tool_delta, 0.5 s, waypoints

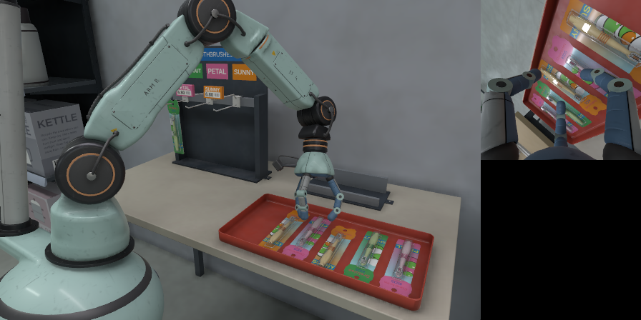R 162 406 714, -9 89 -44, 58 41 71, 70, tips 0 -43 147, 37 21 146, -37 22 147. Base. Camera 493, -1 34 94, 100 3 0

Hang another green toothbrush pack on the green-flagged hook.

R381532506458532550501t500501500i500500500m500500500 B500500500
